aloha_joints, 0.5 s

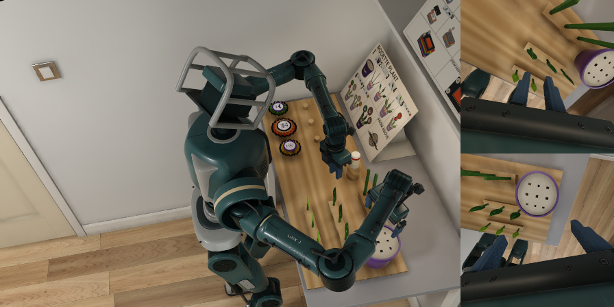R joints 103 56 -95 101 105 -92 24, 449 -256 301, -5 10 -99, 36 -92 -11, 110. L joints 94 19 -93 108 91 -81 110, 385 -9 236, 4 -11 -99, 36 -93 11, 24. Torso joints 465. Base. Camera 7 -1003 1609, 2 65 -76, 98 -15 -10
[1.638, 0.334, -1.631, 1.882, 1.585, -1.407, 1.920, 0.22, 1.801, 0.984, -1.655, 1.771, 1.824, -1.612, 0.420, 1.00, 0.465, 0.000, 0.000, 0.000]

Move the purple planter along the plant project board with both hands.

[1.636, 0.340, -1.631, 1.881, 1.585, -1.405, 1.913, 0.22, 1.800, 0.976, -1.655, 1.766, 1.824, -1.612, 0.422, 1.00, 0.464, -0.037, -0.042, -0.005]
